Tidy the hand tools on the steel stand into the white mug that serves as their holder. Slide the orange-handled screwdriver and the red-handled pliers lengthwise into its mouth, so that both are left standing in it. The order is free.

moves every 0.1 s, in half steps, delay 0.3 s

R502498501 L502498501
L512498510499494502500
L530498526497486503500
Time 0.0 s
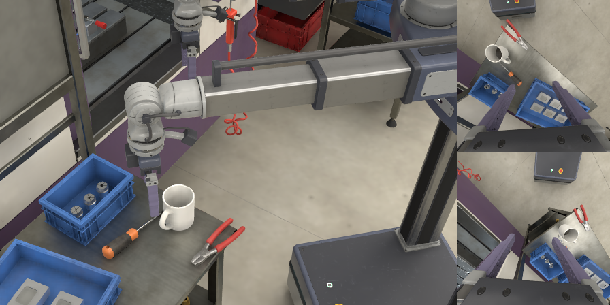C545 R485748557500600500522500402080e510685561 L471748457501600500521500402080e495685462

L550496543496476505500
L564496555496470505500
L573496562496466505500
L575496564495464506500
L573496565496464507500
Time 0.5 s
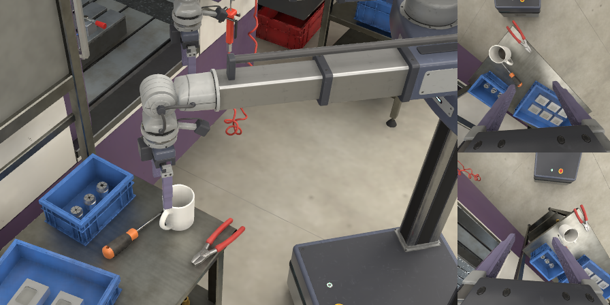C545 R485748557500600500522500402080e510685561 L479748465498600498536498407080e506685471

L575496566496464507500
L575496566496464507500
L579496568496464507500
L570496557498468506500
L552496544499476507500
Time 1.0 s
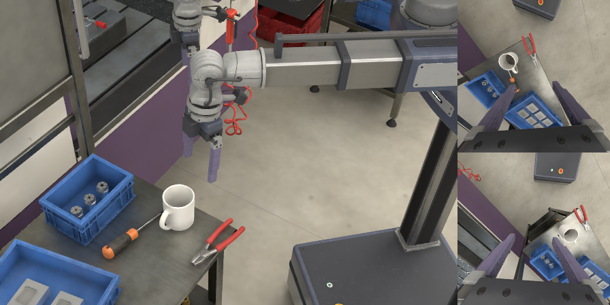C545 R485748557500600500522500402080e510685561 L498747482494599492564498423080e528685488

L530498526499486504500
L514498512
L503498503501498498500
hold
hold
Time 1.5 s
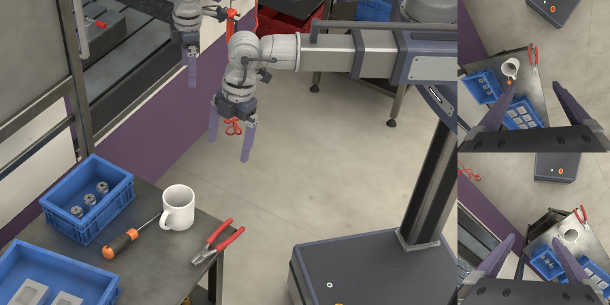C545 R485747557500600500522500402080e510685561 L510747492491599489577500436080e541685498

L501498498
R501504498 L501504498
R501512498e500514500 L501512498e500514500
R501522498e500524500 L500522500e502524501
R500532500e500534500 L500532500e502534501
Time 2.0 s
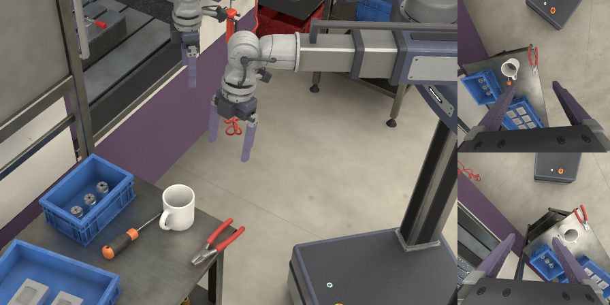C545 R485748557500600500522500402080e510685561 L510747491491599489577500436080e540685498

R500542500e500542500 L500542500e500542500
R502550501e500546500 L501550498e501546498
R502558501e502546501 L503558500e500546497
R500556500e500546500 L502556501e500546500
R501556498e500546500 L500556500e500546500
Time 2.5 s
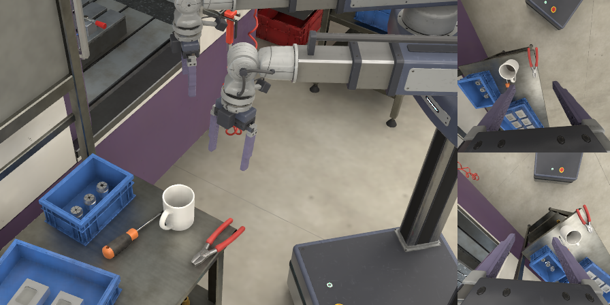C545 R485757557500600500522500402080e510694561 L509756491492599489577500436080e540694498

R501558498e501546498 L500558500e500546500
R503558500e500546500 L501558498e501546498
R500558500e500546500 L503556500e502546501
R500556500e500546500 L502556501e502546501
R500556500e500546500 L500556500e502546501
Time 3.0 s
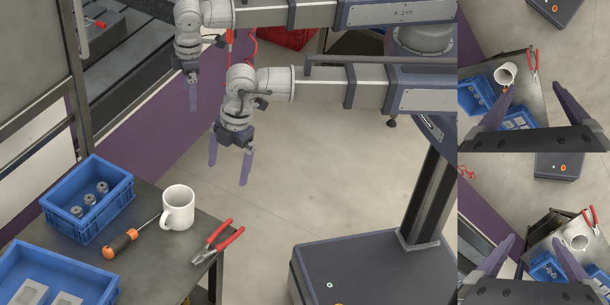C545 R485769557500600500522500402080e510707561 L509769491492599490577500436080e540707498

R503560500e502546501 L500560500e500546500
R503560500e500546500 L501558498e501546498
R500558500e500546500 L503558500e500546500
R500558500e500546500 L500556500e502546501
R500558500e500546500 L500558500e500546500
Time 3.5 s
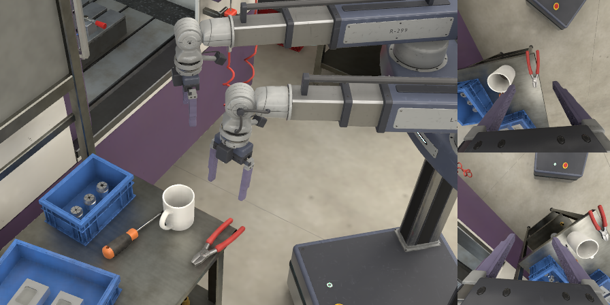C545 R485782557500600500522500402080e510719561 L510781491492599490577500436080e540719498

R501558498e500546500 L500556500e500546500
R501556498e500546500 L503556500e503546500
R500558500e500546500 L502558501e502546501
R502558501e500546500 L500556500e500546500
R502556501e500546500 L500556500e500546500
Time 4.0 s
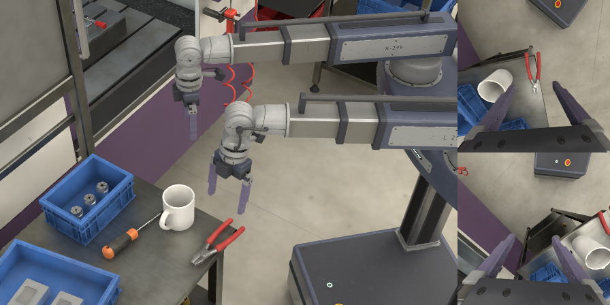C545 R485794557500600500522500402080e510732561 L510794491492599490577500436080e540732498

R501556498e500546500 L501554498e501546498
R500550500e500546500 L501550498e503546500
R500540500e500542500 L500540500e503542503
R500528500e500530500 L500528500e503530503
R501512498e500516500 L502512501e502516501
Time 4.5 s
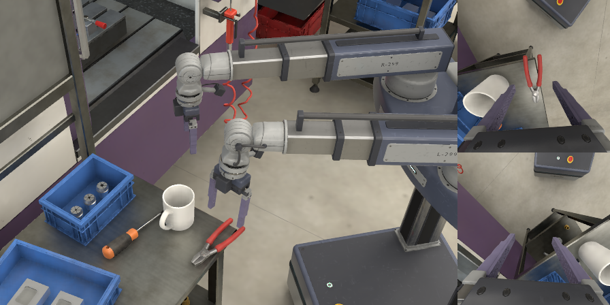C545 R485807557500600500522500402080e510744561 L510806491492599490577500436080e540744498

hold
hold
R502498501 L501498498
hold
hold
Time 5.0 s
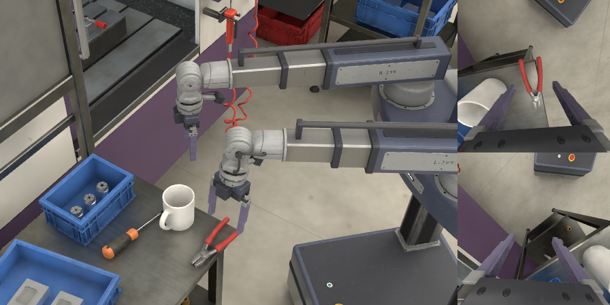C545 R485811557500600500522500402080e510748561 L510810492491599489577500436080e540748498

L497498500500492500500
L494498500500484500500
L493498499499476502500
L493498499499472502500
L486498504500478500500
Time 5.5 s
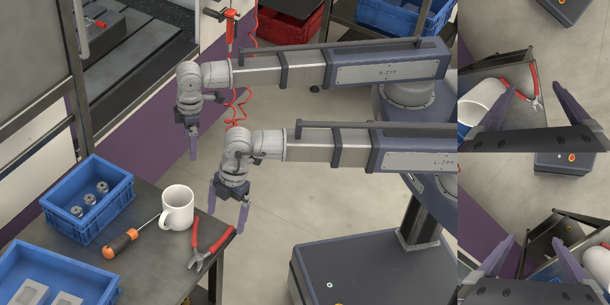C545 R485811557500600500522500402080e510748561 L509810491492599489580500440080e539748498

L481500507500486500500
L485500505500492500500
hold
L500498500
hold
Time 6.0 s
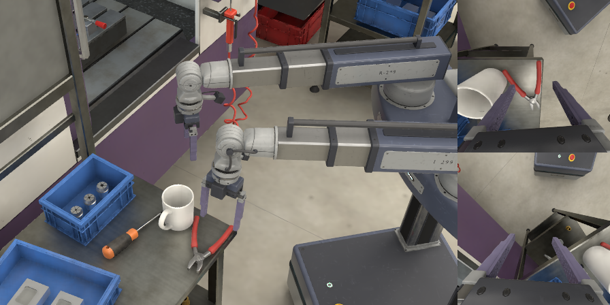C545 R485811557500600500522500402080e510748561 L505810492494599487589500455080e535748500

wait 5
L503500479506498500500
L501500456511494496500
L479502448515490495500
L457500455516490493500
L454500468514492493500
L467500480510496495500
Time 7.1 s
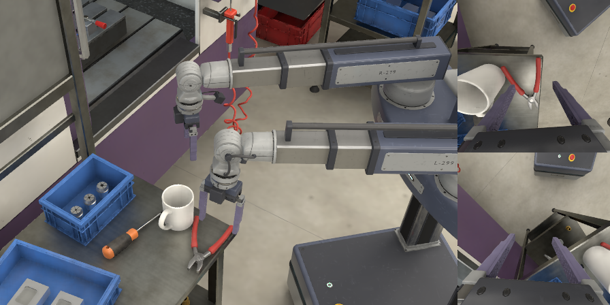C545 R485811557500600500522500402080e510748561 L505811487496600492590501457080e532748491

L484498491504498498500
hold
hold
hold
hold
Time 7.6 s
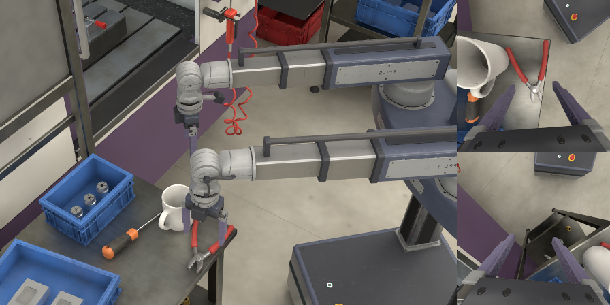C545 R485811557500600500522500402080e510748561 L496811481500600501592500462080e522748483

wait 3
R500502500 L502502501
R500516500e500518500 L500516500e499518502
R500534500e500534500 L500534500e499534502
R501548498e500546500 L500548500e500546500
R501552498e500548500 L503552500e500548500
R503546500e500548500 L503546500e500548500
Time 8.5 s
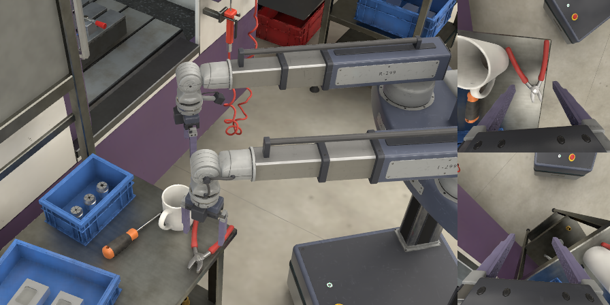C545 R485813557500600500522500402080e510752561 L496813481500600501592501462080e522752483

R502532501e500534500 L500532500e500534500
L500514500
hold
hold
hold
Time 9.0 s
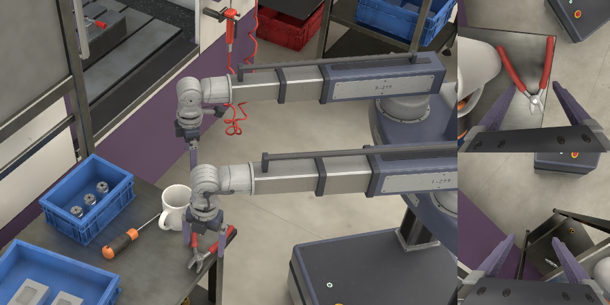C545 R485824557500600500522500402080e510761561 L496824481500600501592501462080e522761483

L500500500500500500460
L500500500500500500460
L500498500500500500460
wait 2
L503498500500500500460
L503498500500500500460
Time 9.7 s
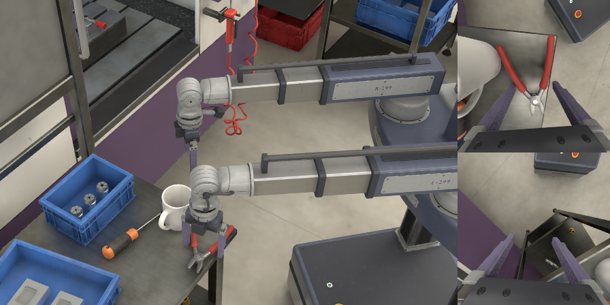C545 R485824557500600500522500402080e510761561 L496824481500600501593501462075e522761483

L501498498500500500490
L500498500500500500490
L500498500500500500490
L500498500500500500490
hold
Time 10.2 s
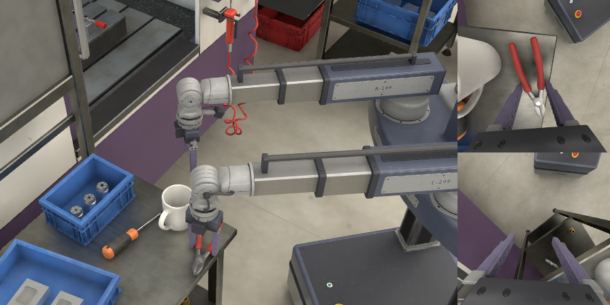C545 R485824557500600500522500402080e510761561 L497824481500600501592501462049e522761483

hold
hold
hold
L501498498500500500516
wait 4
L502498501
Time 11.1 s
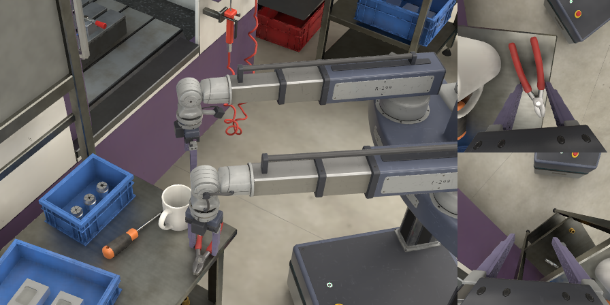C545 R485824557500600500522500402080e510761561 L497824481500600501592501462051e522761483

L502498504500498500500
L504498514500494500500
L506498526498488499500
L510498538498484499500
L512498539500484500500
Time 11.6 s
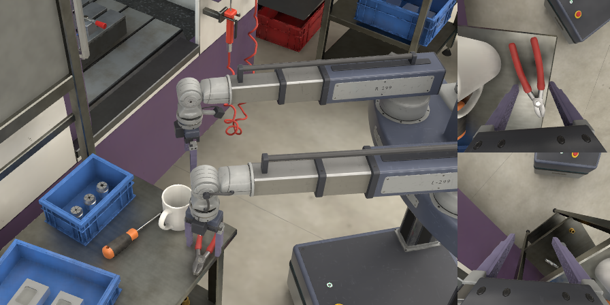C545 R485824557500600500522500402080e510761561 L497824482500600501593501464065e522761484

L510498532500486500500
L507498522500490500500
L504500511
hold
hold
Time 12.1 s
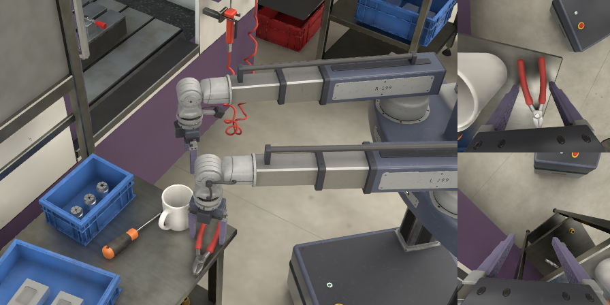C545 R485824557500600500522500402080e510761561 L499824490500600500597500475065e524761491

L500498500500500500460
L501498498500500500460
L501498498500500500460
hold
L502498501500500500460
L502498501500500500490
L502498501500500500490
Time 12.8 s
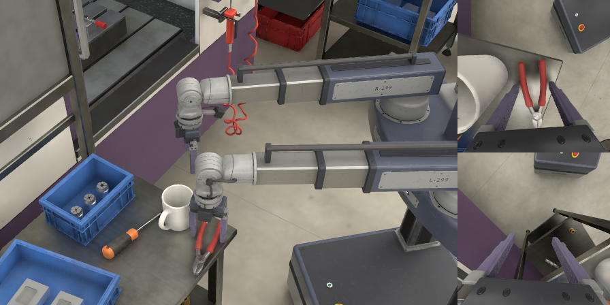C545 R485824557500600500522500402080e510761561 L499824490500600500597500476056e524761492

L502498501500500500490
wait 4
R500496500 L500496500
R500486500e500488500 L500486500e500488500
R500468500e500470500 L500468500e502470501
R503452500e500458500 L501452498e502458501
R503442500e500452500 L503442500e502452501
R501442498e500452500 L501442498e502452501
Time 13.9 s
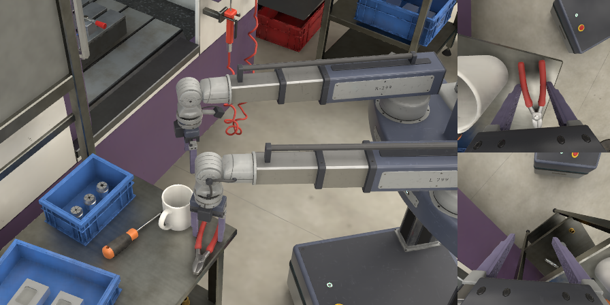C545 R485822557500600500522500402080e510759561 L499822490501600500597499476054e524759492

R500448500e500454500 L500446500e502454501
R500462500e500464500 L500460500e502464501
hold
hold
hold
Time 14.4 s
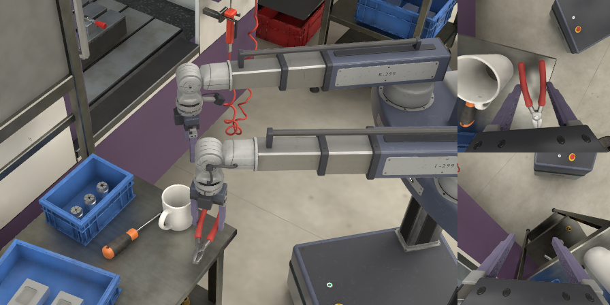C545 R485810557500600500522500402080e510746561 L499810490500600500597499476054e524746492

hold
hold
L504496498508498499500
L508494497521496497500
L508490494531494495500
L507486495536494494500
